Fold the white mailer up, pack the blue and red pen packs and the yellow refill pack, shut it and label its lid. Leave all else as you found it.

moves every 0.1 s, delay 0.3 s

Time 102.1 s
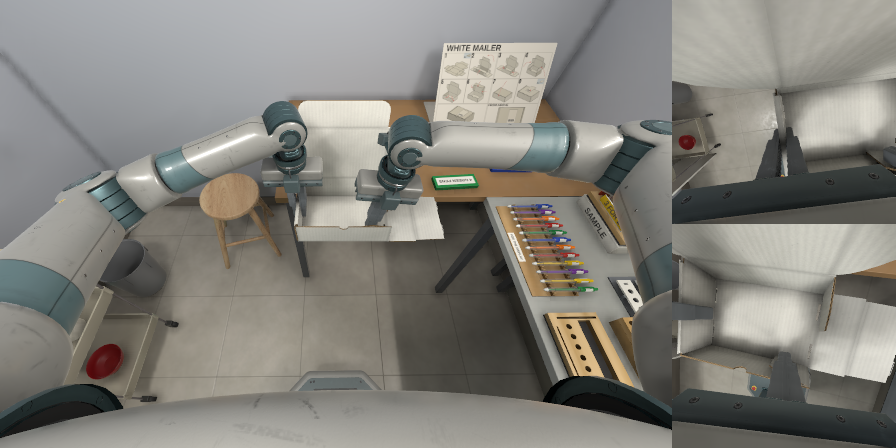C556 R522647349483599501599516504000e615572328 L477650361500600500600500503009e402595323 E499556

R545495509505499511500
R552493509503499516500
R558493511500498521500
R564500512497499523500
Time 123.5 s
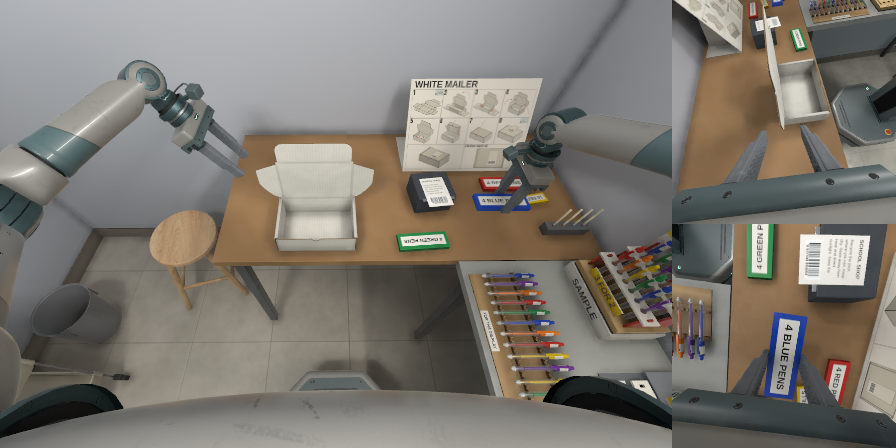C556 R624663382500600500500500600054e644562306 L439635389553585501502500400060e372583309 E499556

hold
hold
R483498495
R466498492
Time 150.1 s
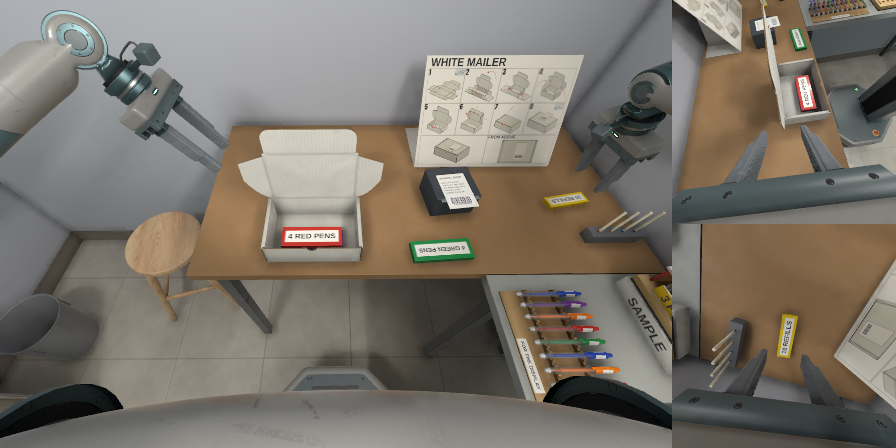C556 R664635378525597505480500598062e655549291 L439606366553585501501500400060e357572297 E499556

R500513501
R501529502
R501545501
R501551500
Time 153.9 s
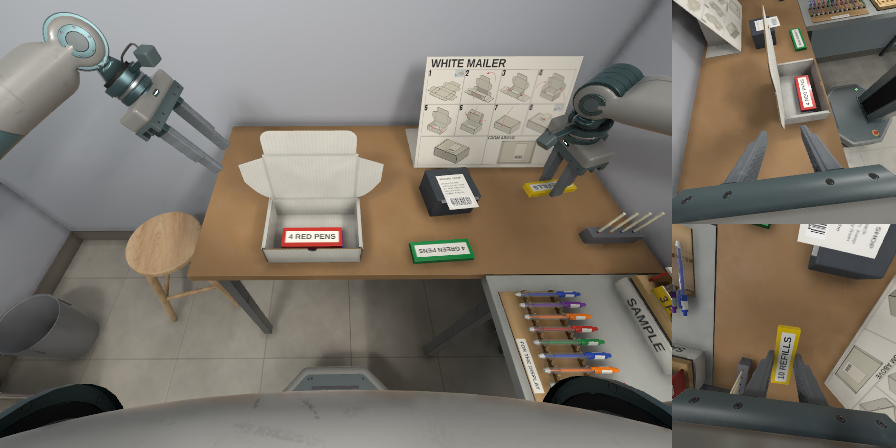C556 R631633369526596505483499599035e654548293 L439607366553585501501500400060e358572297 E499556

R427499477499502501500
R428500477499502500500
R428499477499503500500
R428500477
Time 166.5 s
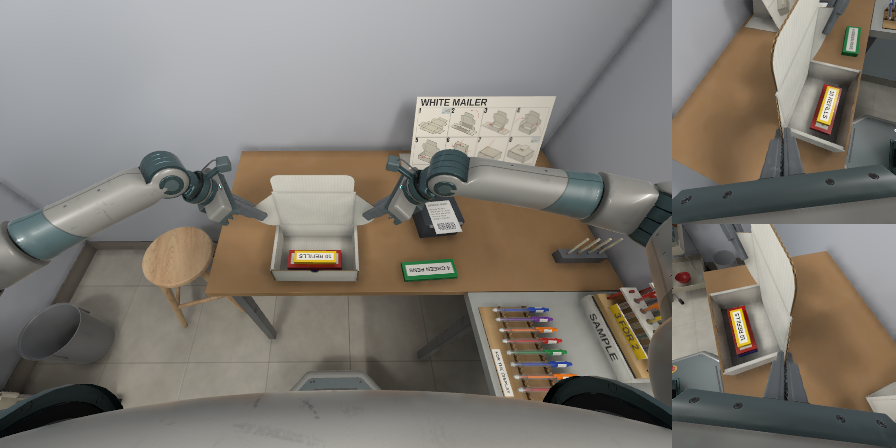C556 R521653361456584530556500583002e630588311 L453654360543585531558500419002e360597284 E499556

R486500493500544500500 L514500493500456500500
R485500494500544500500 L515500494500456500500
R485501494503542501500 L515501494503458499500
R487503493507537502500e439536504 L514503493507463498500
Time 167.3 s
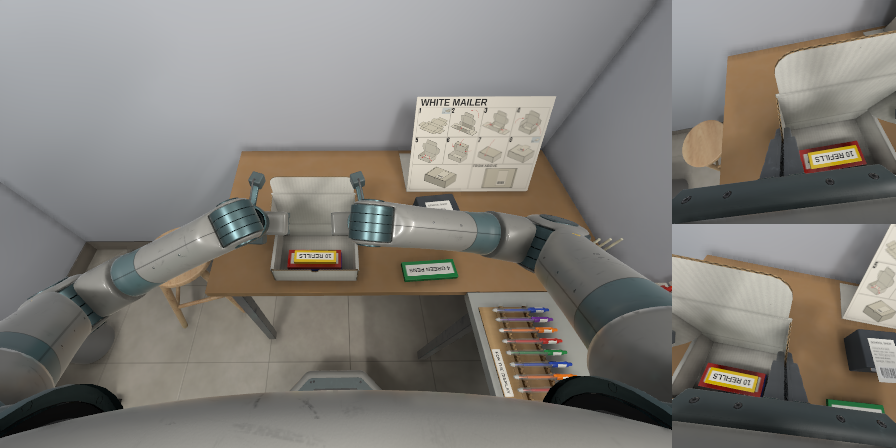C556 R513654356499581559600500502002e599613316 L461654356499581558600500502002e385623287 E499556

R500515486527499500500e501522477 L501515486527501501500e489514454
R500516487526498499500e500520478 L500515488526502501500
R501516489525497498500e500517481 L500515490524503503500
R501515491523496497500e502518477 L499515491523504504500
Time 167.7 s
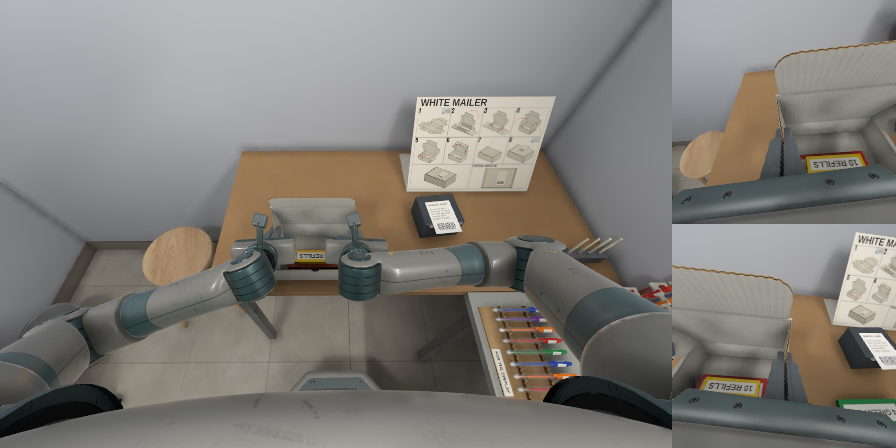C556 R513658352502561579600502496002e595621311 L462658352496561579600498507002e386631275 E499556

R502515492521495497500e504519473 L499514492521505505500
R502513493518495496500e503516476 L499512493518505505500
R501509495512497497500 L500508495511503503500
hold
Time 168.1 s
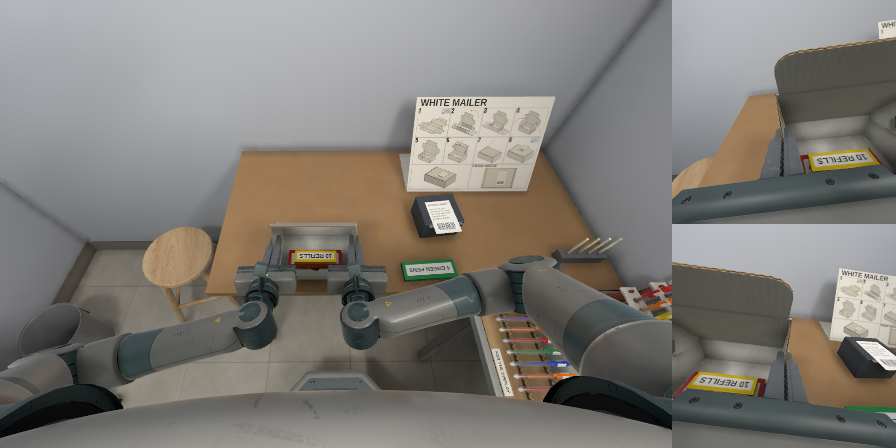C556 R513664349499531595600500501002e596630300 L461664348498531595600500502002e382634259 E499556

L501501499
L501500500499500500500
hold
hold
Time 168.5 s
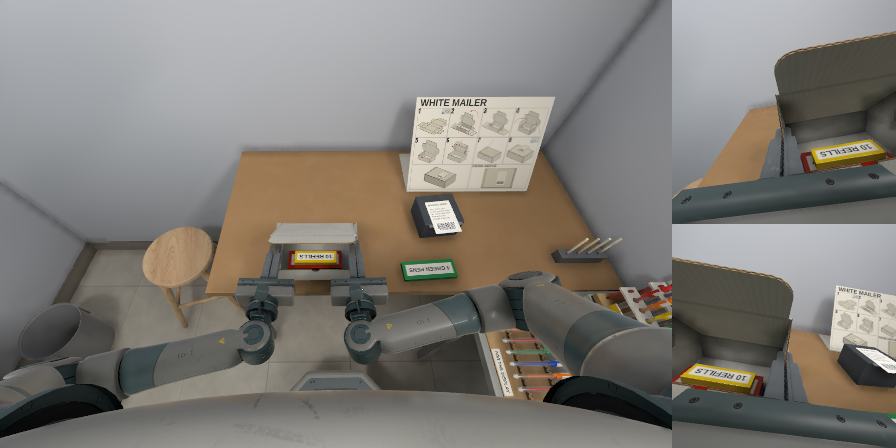C556 R513666348497520598600498503002e596632297 L461666348500520598600502500002e382635256 E499556

L501500500499500500518
hold
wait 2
R500500499 L500498496
L500495483
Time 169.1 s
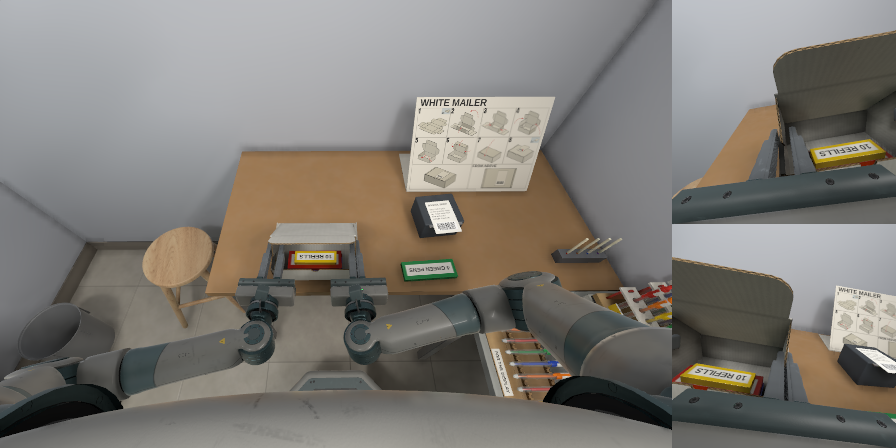C556 R513666348497520598600498503002e596632297 L461666348500520598600502500020e382635256 E499556

L500492468
L498489455500500501500
L494487453500501504508e487496476
L482485466498502512500e478486487
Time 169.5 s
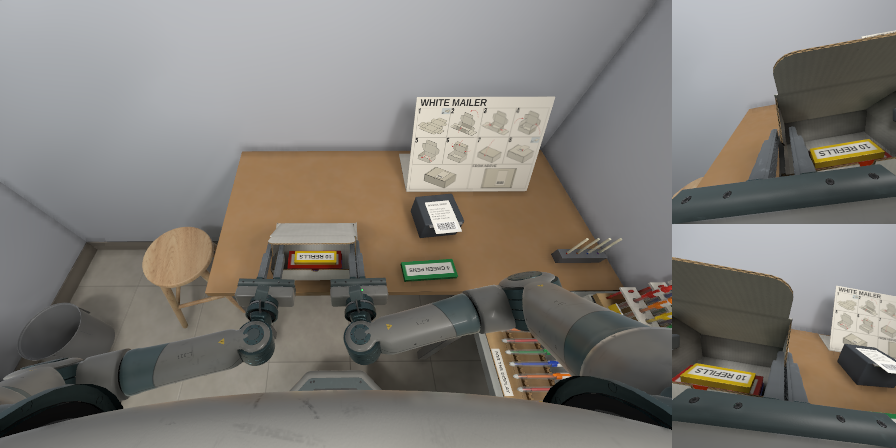C556 R513666348497520598600498503002e596632296 L461666344500521598600502499020e381635253 E499556

L471483485494504520508e469475501
L469480506488508525500e464465519
L475478518482512527508e465460535
L485480528477515526500e472459549
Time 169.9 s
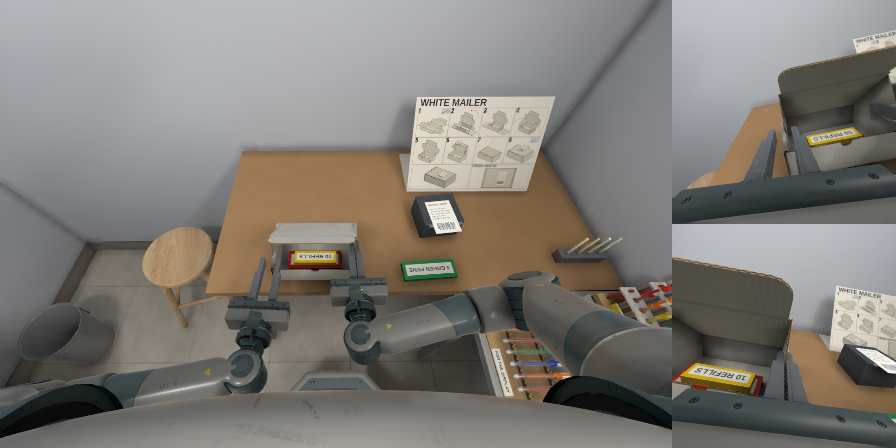C556 R513666348497520598600498504002e596632297 L459662332500522598600507498028e377633248 E499556

L491484532475516524508e481459558
L495484534475516522500e488458563
L495480532475515521500
L496474527475515521506
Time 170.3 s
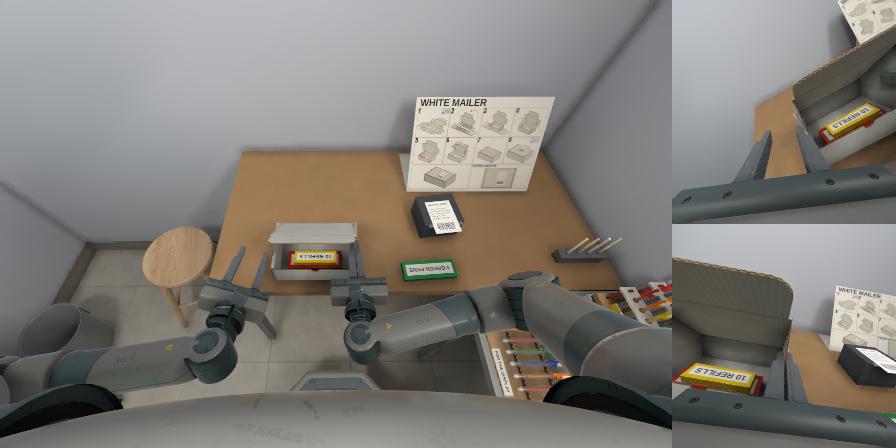C556 R514666348497520598600498503002e596632297 L450655336502541591592535482044e365621257 E499556

L500468517474517520500
L507465507473520519505
L515466497471523517500
L525469491470525515503
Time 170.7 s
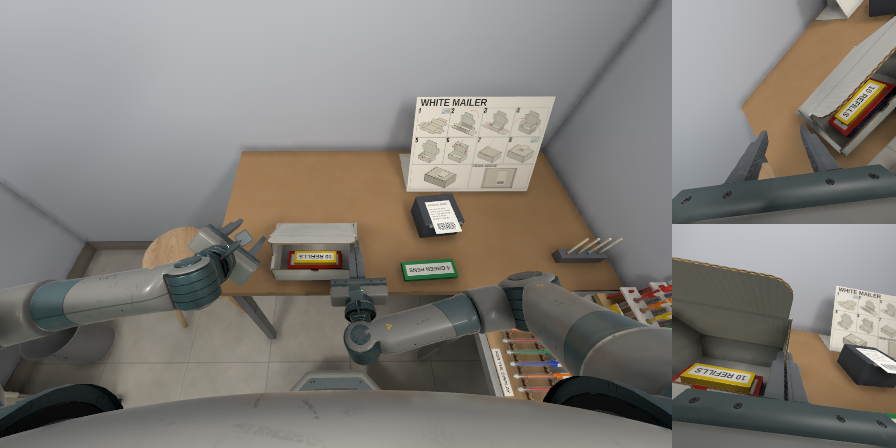C556 R513666348497520598600498503002e596632297 L447649348504567574574548453058e362606279 E499556

L533474489470527513500
L540477489470528511503
L546480490470529509500e551470557
L552484492472527508500e558466556
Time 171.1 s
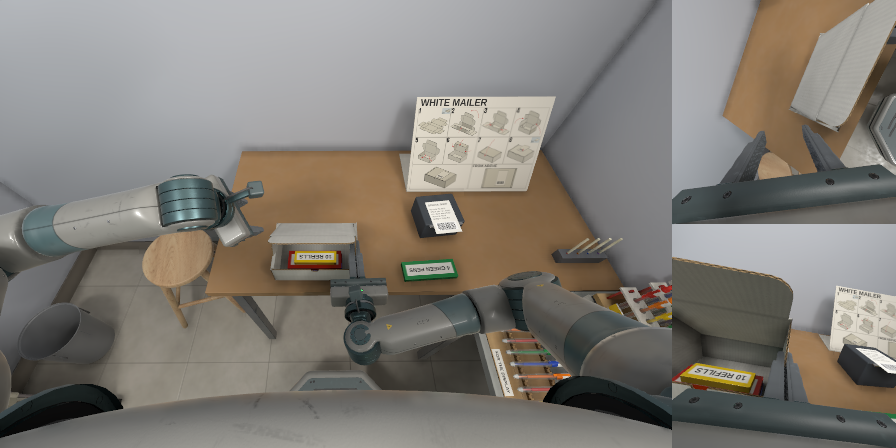C556 R513666348497520598600498503002e596632297 L451637349503588548548540422066e367590300 E499556

L561493495479520506500e565473551
L566504498486513504500e566477544
L563514499e560491532
L552519498
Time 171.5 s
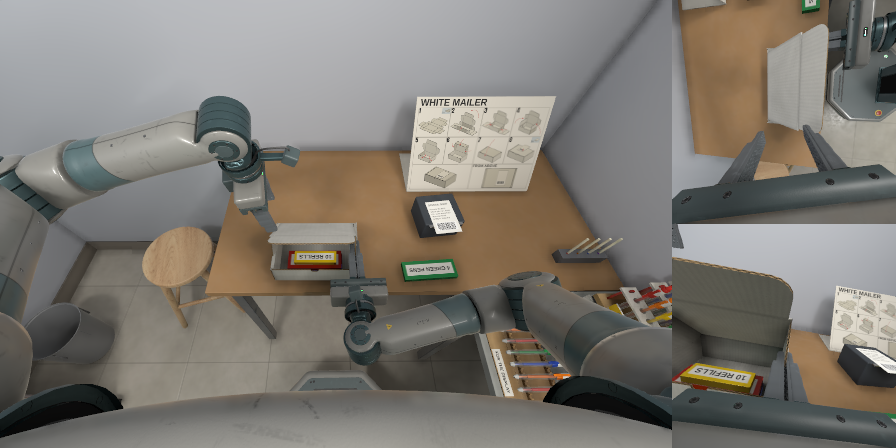C556 R513666348497520598600498503002e596632296 L468630346502600509510509401069e389577324 E499556

L533524492
L515528487
L504531486
L500531488501500499493
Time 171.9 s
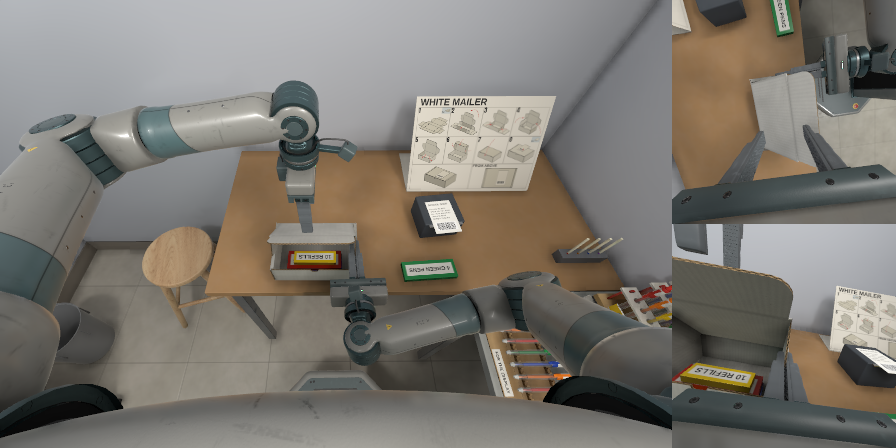C556 R513665347497520598600498504002e596632296 L487633346499600500501500400069e404574333 E499556

L500531495506500500500
L500530501511500500478
L499525505516500500500
L499519507517499500500
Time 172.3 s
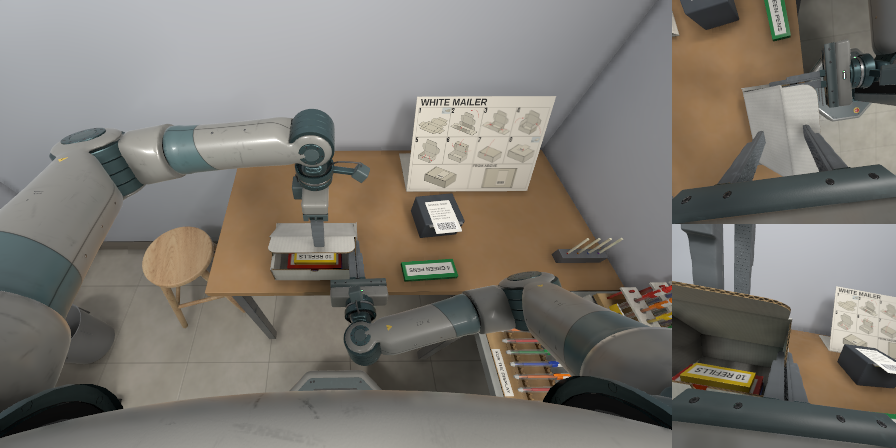C556 R513666348497519598600498504002e596632296 L491643342500600499502499400062e408581332 E499556

L499512503512500500500
hold
hold
hold
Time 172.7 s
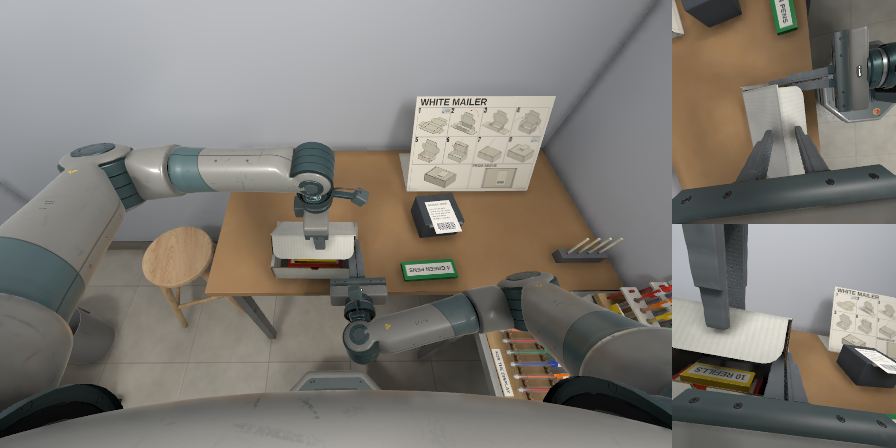C556 R513666348498519598600497503002e595632296 L491652342500599515502516401041e407587330 E499556

hold
L499502500501499500493
L499501502
R499499497498499500516 L499500503
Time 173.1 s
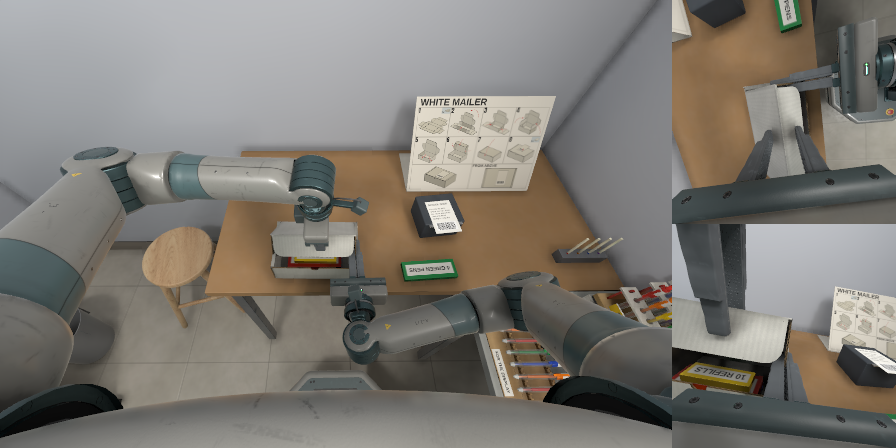C556 R513666348498519598600497503002e595632296 L491652343500598519501519402041e407587330 E499556

hold
hold
hold
R499498497
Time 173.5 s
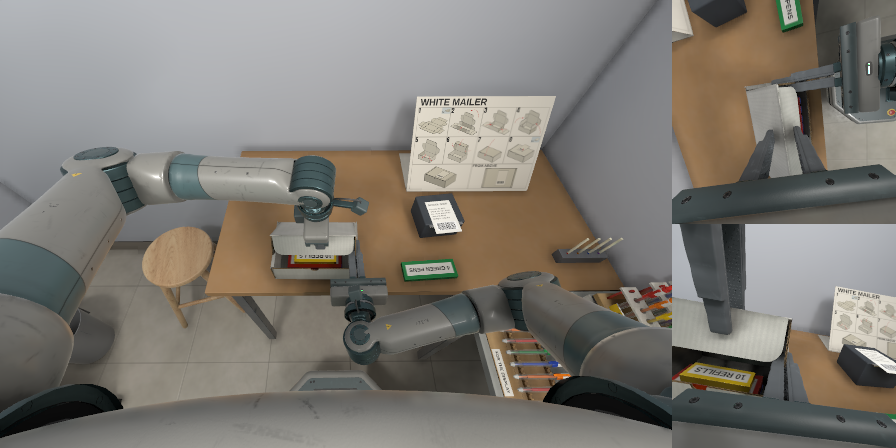C556 R514666348498520598600497503016e596632296 L491652343499598519502519402036e407587330 E499556

R500495483e504508483
R500492466500500501500e507519463
R501488446e510529438
R503487435500500499503e511532424
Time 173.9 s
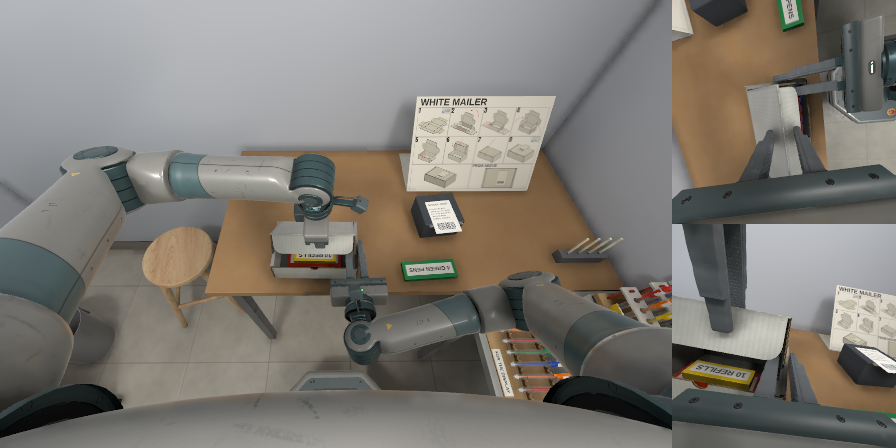C556 R513666348497521598600497503018e596632296 L491652344499598519502519402036e407586330 E499556

R510486438501499493500e513524429 L500501499500500500500
R518486449502498485505e518513442
R530489468503496475500e527500464 L499503498502500500500
R540492484504495466503e536491473 L499505497505500500500
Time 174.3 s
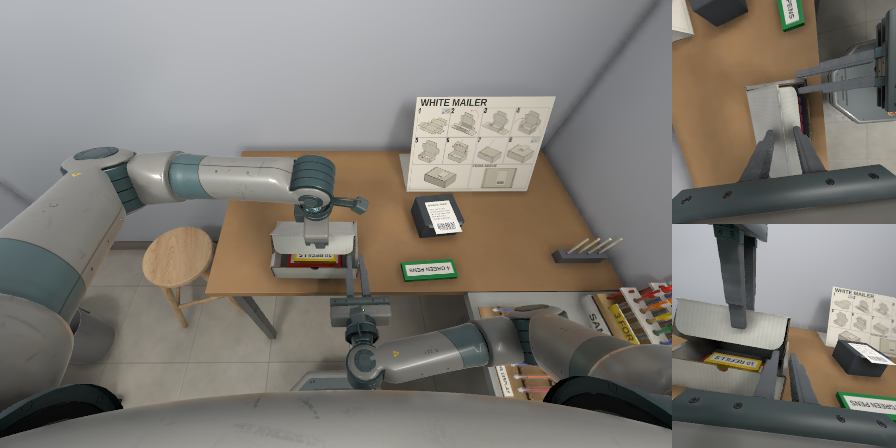C556 R513663332497522598600498504021e599641279 L491652344499598519502519402035e407587330 E499556

R548495498505493461500e547479487 L499507495507500500500
R553497507505490459500e556467499 L499508495508500500500
R558501516505487461500e565452512 L500508495508500500500
R562504524504484463500e570440516 L500508495508500500500
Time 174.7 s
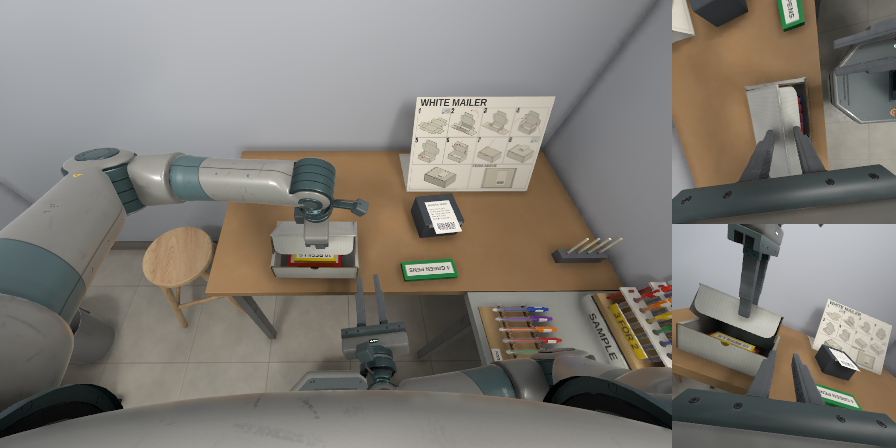C556 R522659319498520598596472508029e608643263 L491653344499598522501522402035e407587330 E499556

R564508530504483466500e569432515 L500508495508500500500
R564510533504482467500e564428511 L499508495508500499500
R563511533503482468500e555429506 L499508495508500499500
R563511533503482468500e548430502 L499508495508500500500
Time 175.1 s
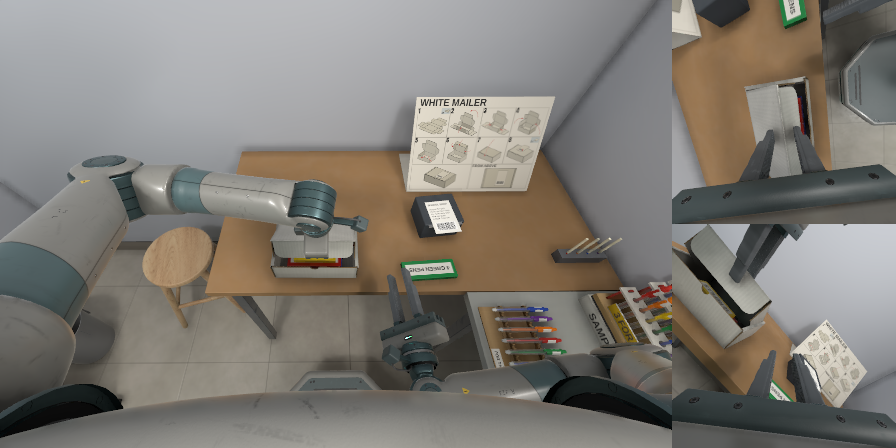C556 R542659324492516598570431517029e629628265 L491656342499595531501531405035e407591329 E499556

R563511533503482469500 L499508495508500500500
R561511532502482470500 L499507496508500500500
R554510527502484473500 L499508496508500500500
R543508521501488478500 L499508496508500500500
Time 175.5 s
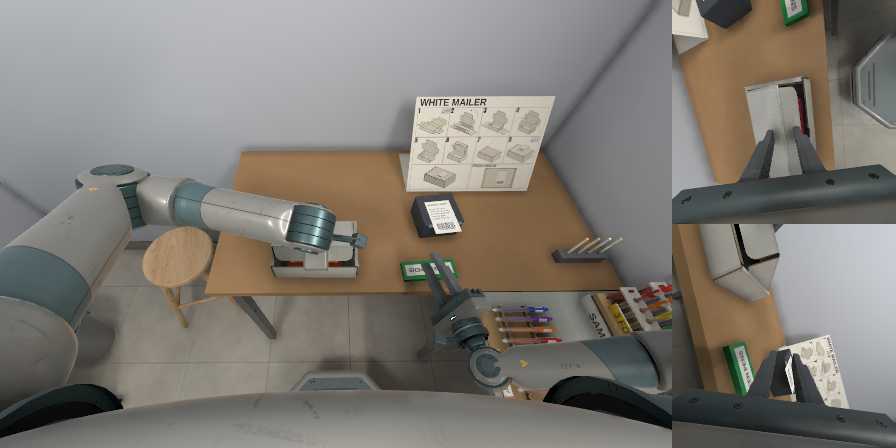C556 R564663336477517596533409524029e649603268 L491658340500591541501541409035e408594327 E499556

R526504512501493487500 L499509495508500500500
R511501505500497494500 L499509494506500500500
L499508492502500500500
L499505491497500500506
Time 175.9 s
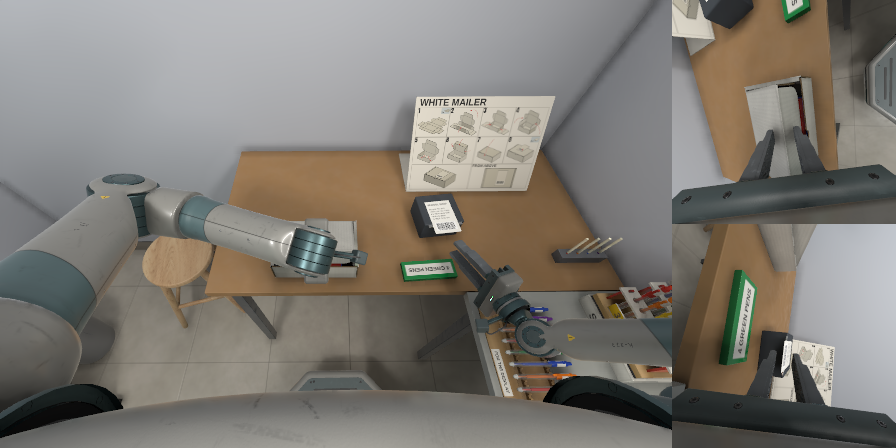C556 R583667347465524591497403524029e658586266 L491661339499587550501550413035e409598325 E499556

L499502492494501500500
L500501493493501500503
L500502493493501500500
L500502493493500500504e498494503
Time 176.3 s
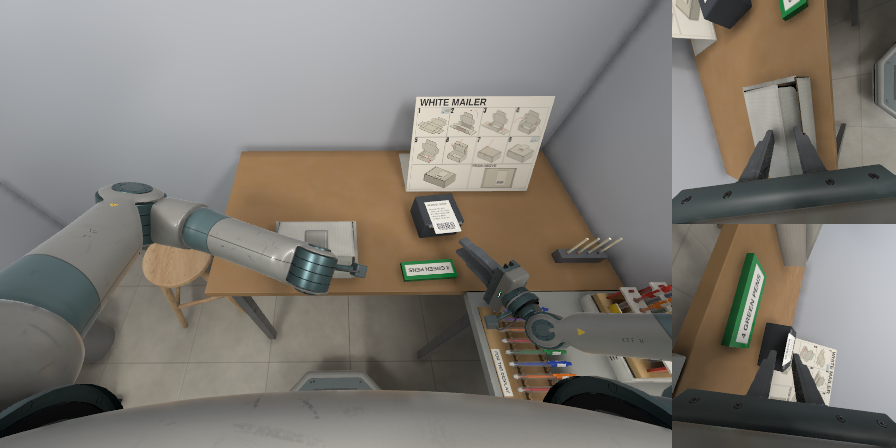C556 R586667348464526590491403524029e659584265 L491664337499585553501553415042e410601324 E499556

L499503493492500500500
L499503494492500500503
L499504494491500500500
L499504494491500500503
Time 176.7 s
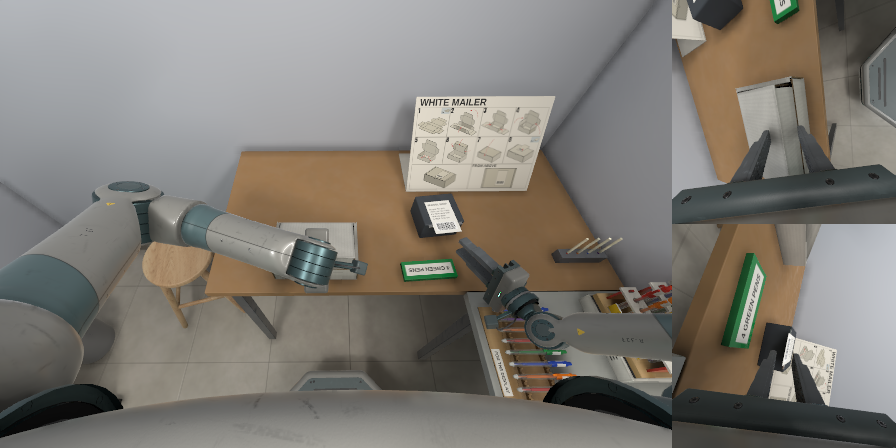C556 R586667348464526590491403524029e659584265 L491665335499588547500547412050e409600324 E499556

L499505494491500500500
L499504495492500500503
L499505495492500500500
L499505496492500500500
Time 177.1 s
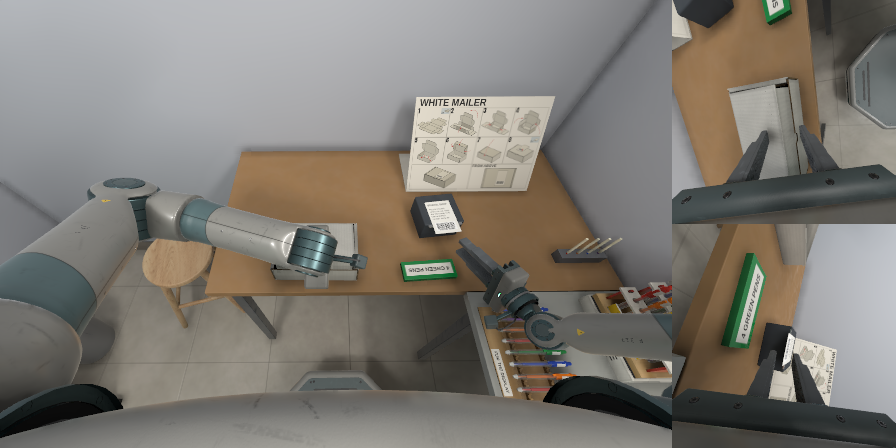C556 R586668348464526590491403524029e659584265 L491666334499593538500538407056e408599324 E499556

L499506496492500500500
L499506497493500500500
L499506498493500500500
L499506498493500500503
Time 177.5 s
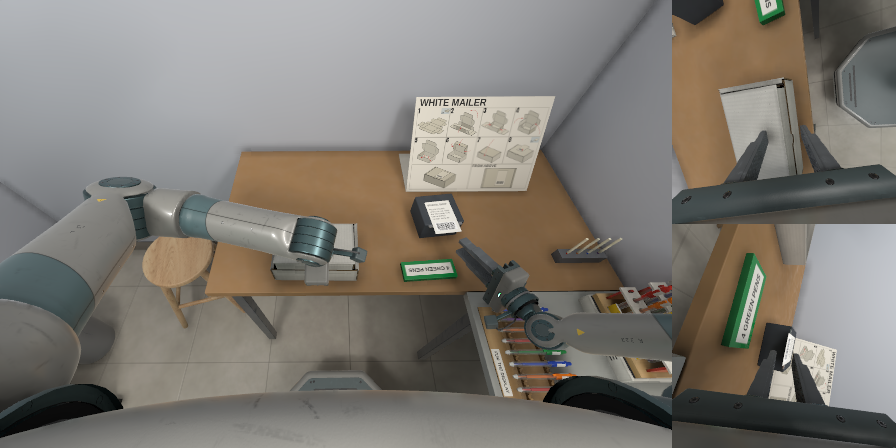C556 R586668348464526590491403524029e659584265 L491668332499596527500527404060e407598324 E499556

L499506498493500500500
L499505498494500500500
L499506499494500500500
L499505499494500500500
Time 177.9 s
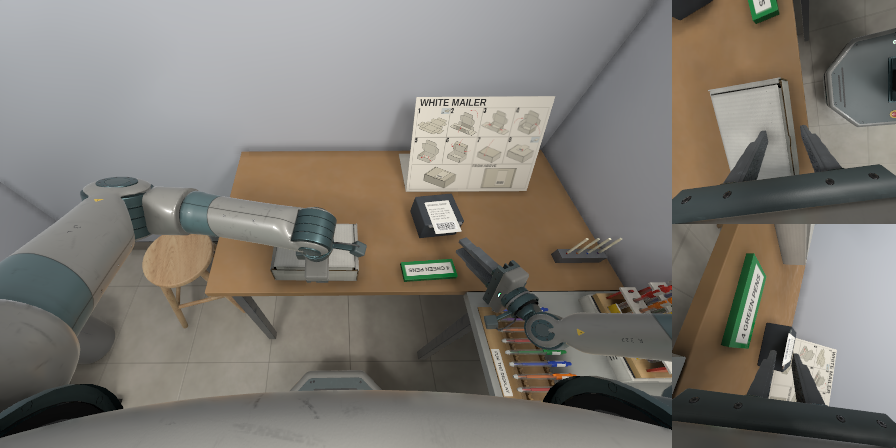C556 R586668348464526590491403524029e659584265 L491670332499598520500520402063e407598324 E499556

hold
hold
L499500499
hold
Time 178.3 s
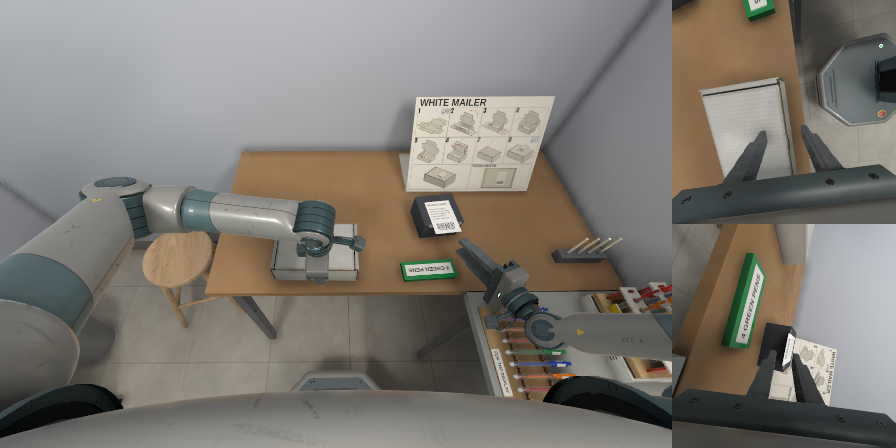C556 R586668348464526590491403524029e659584265 L491672331500599512500512401063e407598324 E499556

hold
hold
hold
R499498500
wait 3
R493501516 L499487499
R488503531500499500500e490510521 L497475501499500500487
R484503540 L490467510
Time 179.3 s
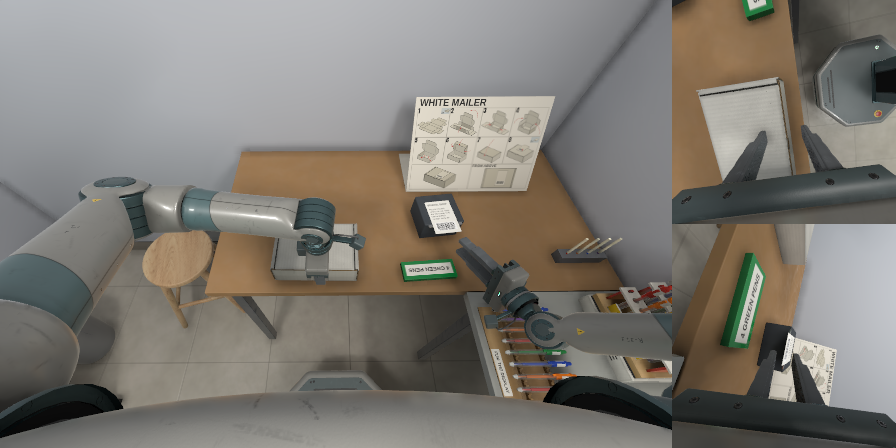C556 R586667348464526590491403524029e659584265 L491672331500599511500511401063e407598324 E499556

R486502535 L480470520497500500467
R490500522 L469476532496500500500
R495498509500500500471 L462480539495500500460
L457484544495500500462
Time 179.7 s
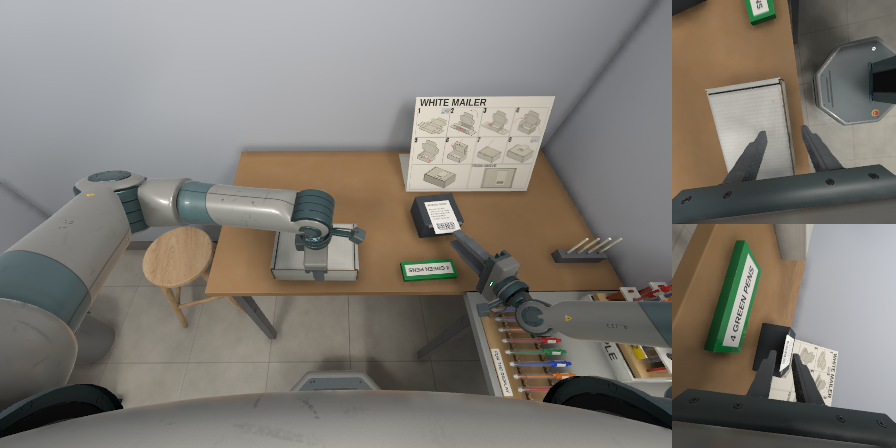C556 R582669358463525589491403524029e655588272 L489664333500599510500510401063e403592326 E499556

R500497499 L458485545495500500478
R500491499 L463488539496500500500
R500483499 L471490530497500500500
R500475498 L482494517
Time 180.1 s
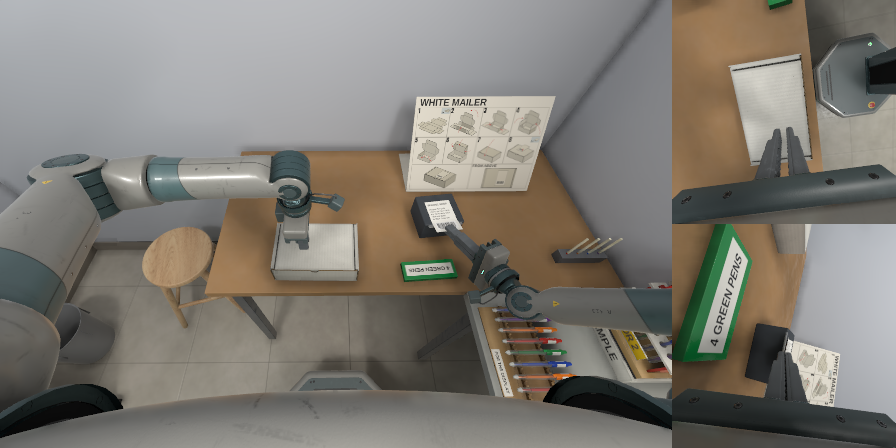C556 R581668362463525589491403524000e655588273 L476658347499600504500504400000e393584325 E499556

R499471497
R500469496
R500470496
R500478497
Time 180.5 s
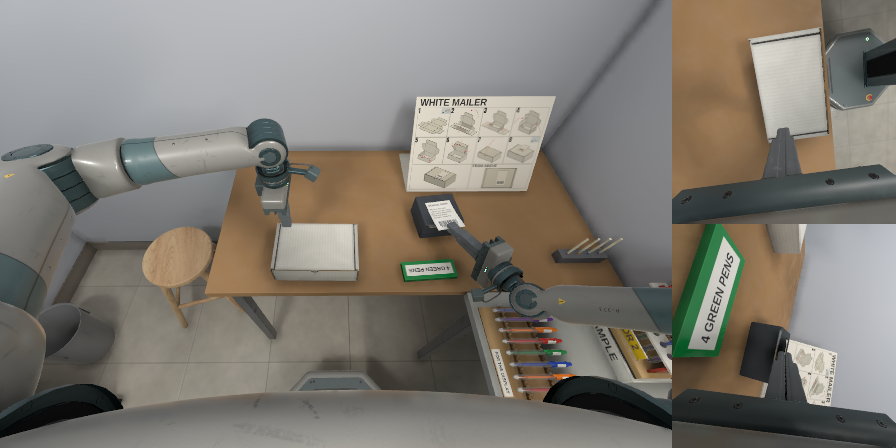C556 R581664362463526589491403524000e657585271 L468655356500600500500500400000e389580323 E499556

hold
hold
hold
hold
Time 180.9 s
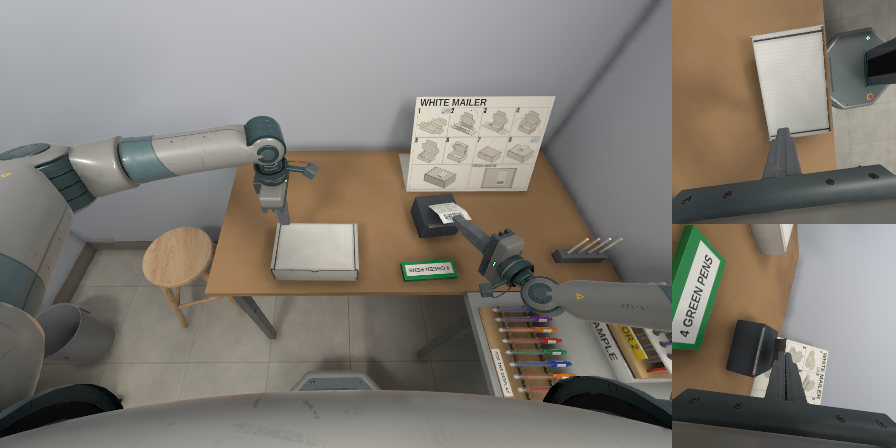C556 R581654361463526589491403524000e660579268 L467655357500600500500500400000e389580324 E499556

hold
L499499499
hold
hold
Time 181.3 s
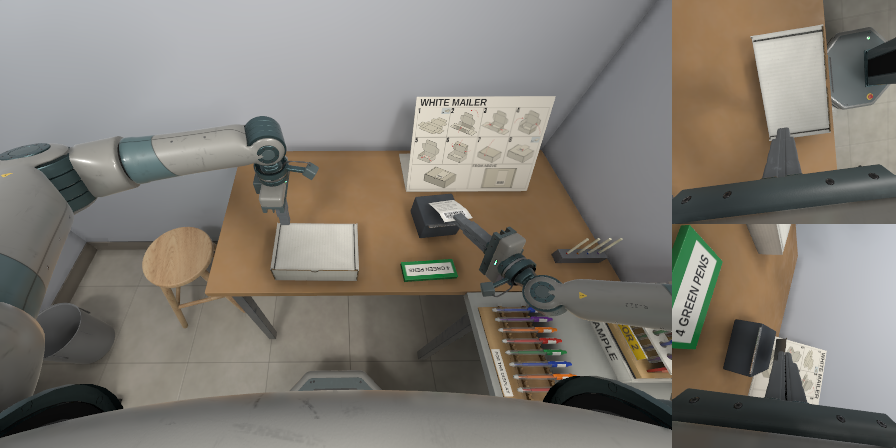C556 R581654361463526589491403524000e660579268 L467655357499600500500500400000e389580324 E499556

R483499495501501500500e495507510
R466499490501502500500e489517517
R445499484502503500500e481530525 Le500497501
R433500480502504500500e473542528 L498500499
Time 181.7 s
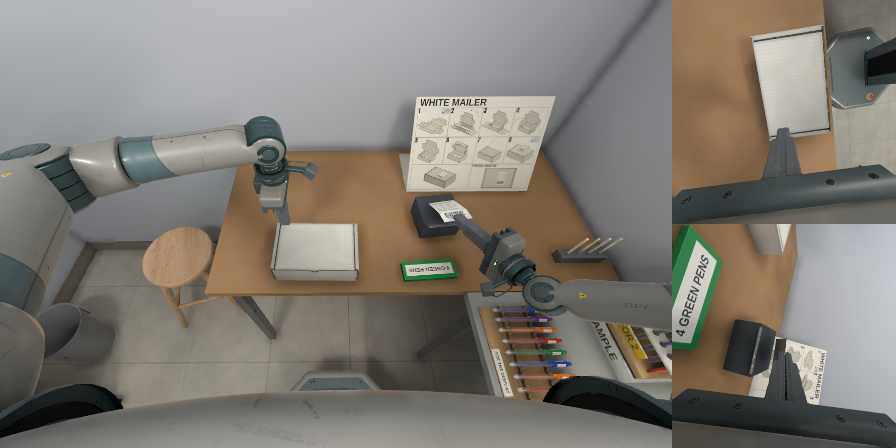C556 R581654361463526589491403524000e660579268 L467655357499600500500500400000e389580324 E499556

R426500478502504500500e465550531
R425500478502504500500e458555530
R425500478502504501500e451557529 L499499499
R425500478502504501500e444559526
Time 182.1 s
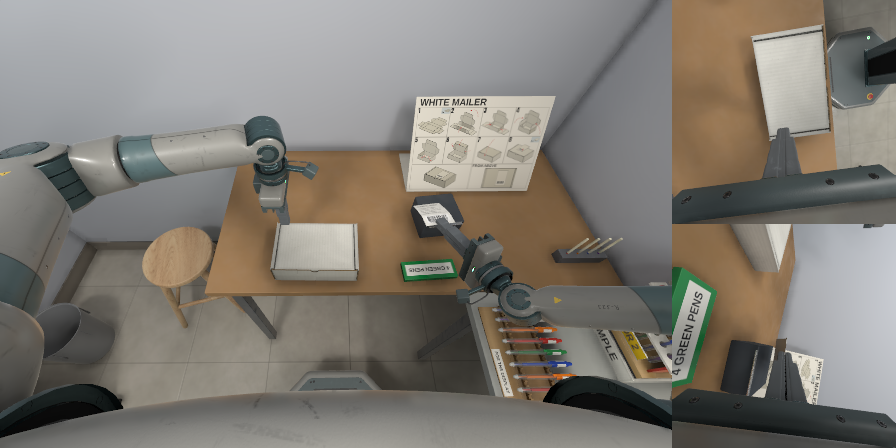C556 R566654357465524591492403522000e654588275 L467655357499600500500500400000e389579324 E499556

R424500478502503501500e438559522
R424500478502503500500e432558518
R424500478503504501500e427556513
R425500478503504501500e423552508 L503500499
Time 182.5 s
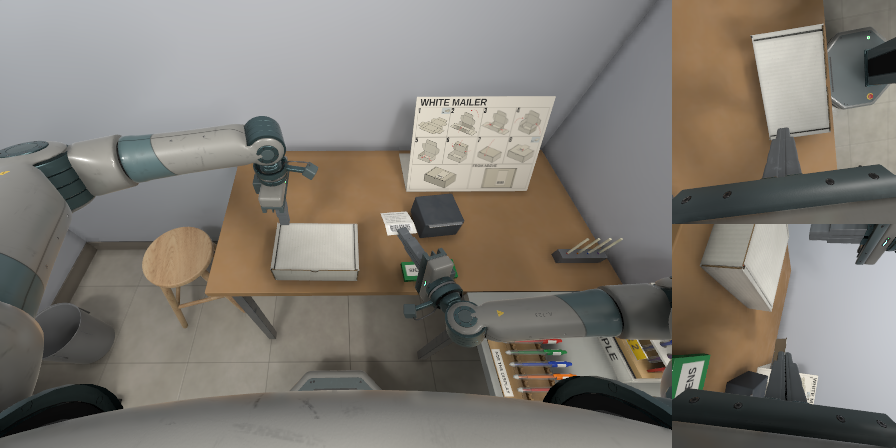C556 R537654348470521593494402520000e633612287 L467655357499600500500500400000e389579324 E499556

R428504480504503501500e423546502 L516504500
R434510483505503501500e428538498 L533509500
R448518489507502502500e442529495 L552515501500501500500
R463525494507501502500 L562519501
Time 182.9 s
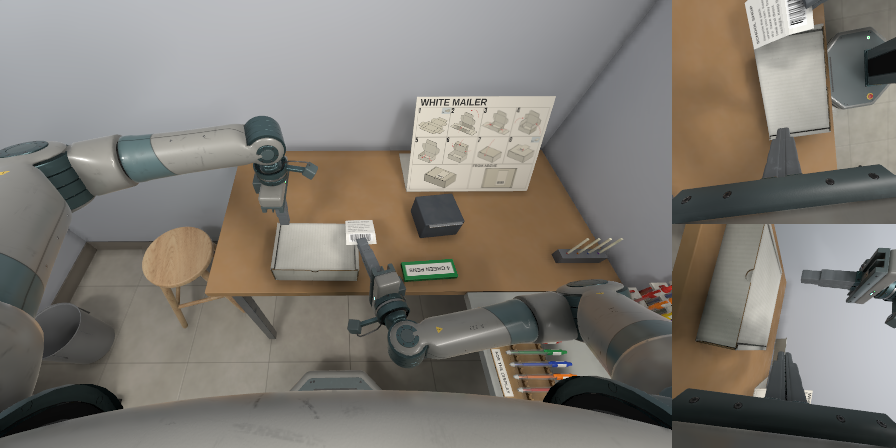C556 R514654342474518595495402518000e614627289 L467655357499600500500500400000e389579324 E499556

R480527498505500502500 L554524501500501500500
R491524499 L539528501
R497516499501499500500 L520529500
L508526499
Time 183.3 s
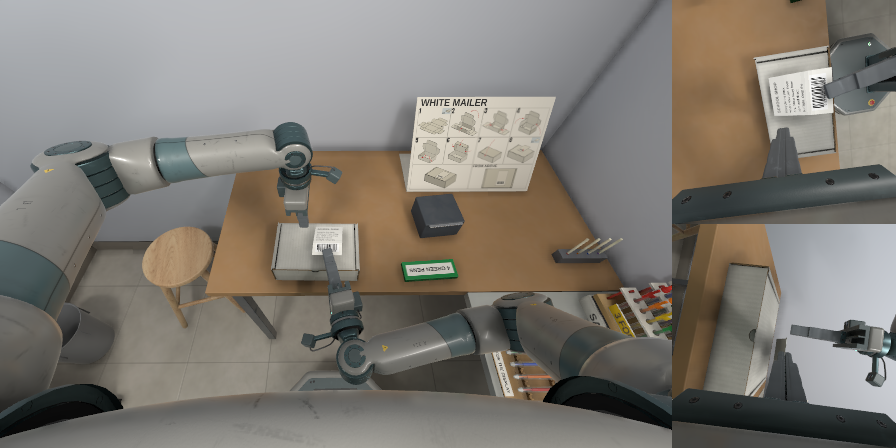C556 R493661337477510597498400510000e590640287 L485661358499600500499500400000e408585330 E499556

L501516499
R500499499499500500512
R500497499
R501495498
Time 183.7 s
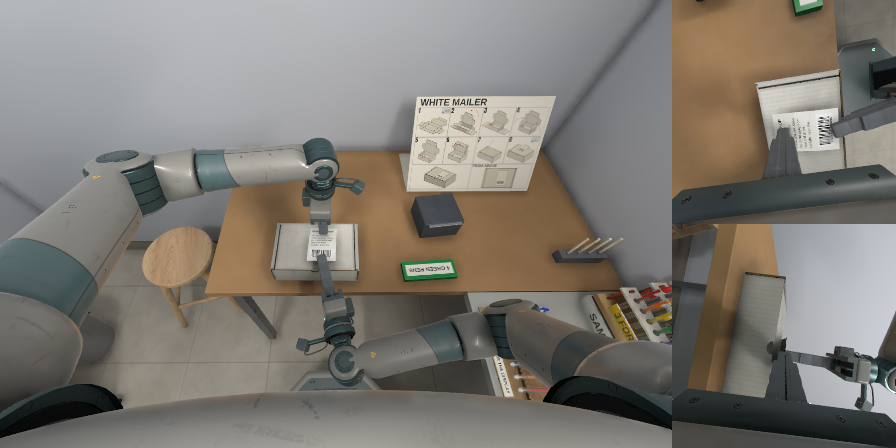C556 R491667337476508597498400508000e588641286 L492670358499600500499500400000e413591330 E499556

R503495489
R506497478e505502492
R508500469e505505487
R508504468501500500503e505506485
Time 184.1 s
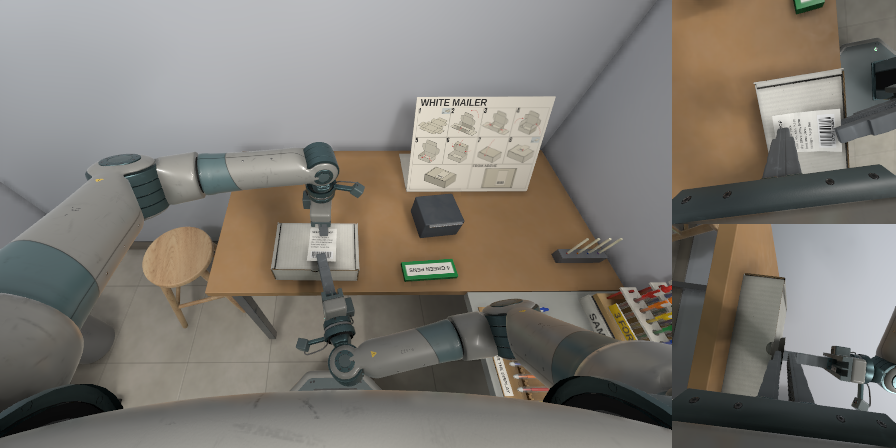C556 R491666337476509597498400509012e589641286 L492671359500600500499500400000e413591330 E499556

R506513477e502506486
R502522489501500500485e498505491
R499523502500500500500
R497517511 L500503498
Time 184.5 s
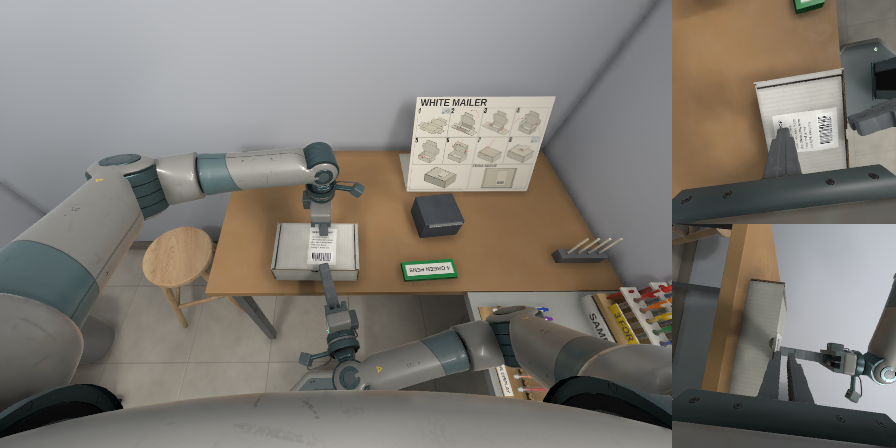C556 R494666329476509597498400509016e590643282 L492671359500600500499500400000e413591330 E499556

R497509511 L500503493
L500503487
L499503480
L499503475
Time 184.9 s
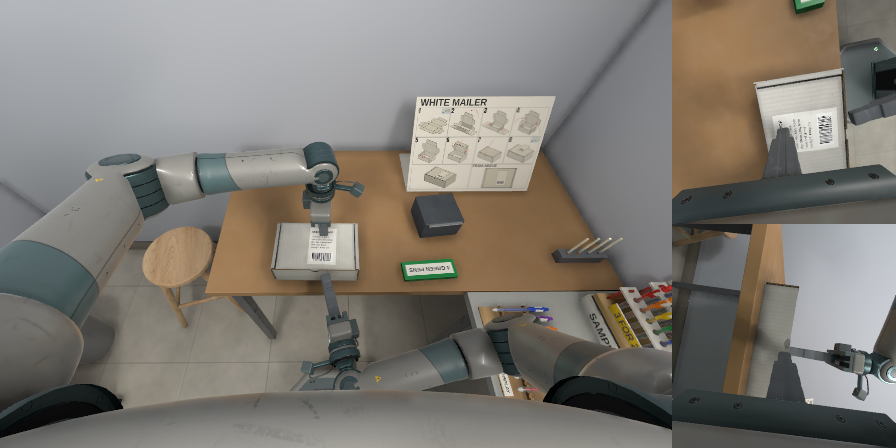C556 R494673328476508597498400508000e589644280 L492671359500600500499500400000e413591330 E499556

L499503473
L499503473
L499503472
L499503472e496503497
